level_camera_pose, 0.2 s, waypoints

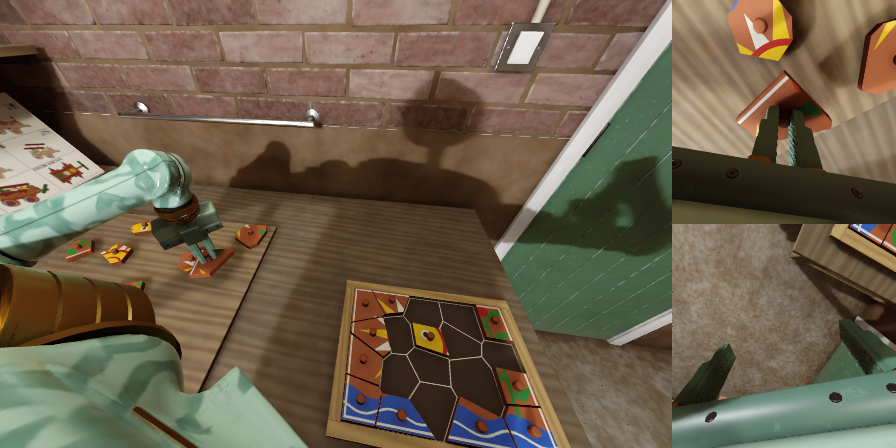R 468 285 -66, 0 100 1, -48 -1 88, 110. L -298 400 337, 1 100 -1, 81 -1 59, 12. Base. Head 37 42. Camera 1285, 0 67 74, 100 0 0
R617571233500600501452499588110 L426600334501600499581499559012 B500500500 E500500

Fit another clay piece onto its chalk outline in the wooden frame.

L440599336502600499589499546000
